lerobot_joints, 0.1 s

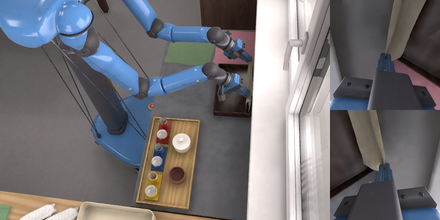R joints -12 17 90 -10 -63 -76, 683 -117 136, 71 0 -71, 71 -1 71, 2. L joints -16 19 87 -13 -63 -73, 685 83 136, 71 -1 -71, -71 0 -71, 2. Torso joints 641. Base. Camera 646 -1025 1479, -20 50 -84, 98 15 -14
{"right_j1.pos": -12.5, "right_j2.pos": 16.9, "right_j3.pos": 89.8, "right_j4.pos": -9.7, "right_j5.pos": -62.7, "right_j6.pos": -76.3, "right_grip.pos": 2, "left_j1.pos": -16.3, "left_j2.pos": 18.5, "left_j3.pos": 87.4, "left_j4.pos": -12.5, "left_j5.pos": -62.7, "left_j6.pos": -72.6, "left_grip.pos": 2, "t1.pos": 641.4, "forward.pos": 0.0, "left.pos": 0.0, "turn_left.pos": 0.0}

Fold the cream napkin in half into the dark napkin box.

{"right_j1.pos": -12.5, "right_j2.pos": 16.3, "right_j3.pos": 90.0, "right_j4.pos": -9.8, "right_j5.pos": -62.4, "right_j6.pos": -76.1, "right_grip.pos": 4, "left_j1.pos": -16.4, "left_j2.pos": 18.0, "left_j3.pos": 87.7, "left_j4.pos": -12.7, "left_j5.pos": -62.4, "left_j6.pos": -72.4, "left_grip.pos": 4, "t1.pos": 641.4, "forward.pos": 0.0, "left.pos": -0.1, "turn_left.pos": 0.0}
